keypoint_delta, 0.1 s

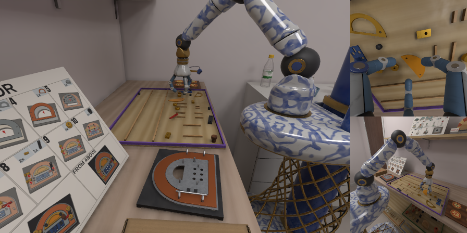R 40 296 958, 0 100 2, -69 1 -73, 59, tips 0 -37 139, 33 18 139, -32 19 139. Base. Camera 348, 0 42 91, 100 -1 0

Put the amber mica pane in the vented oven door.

R499498499499501494500500506t500501499i499500499m501500499 B500500500
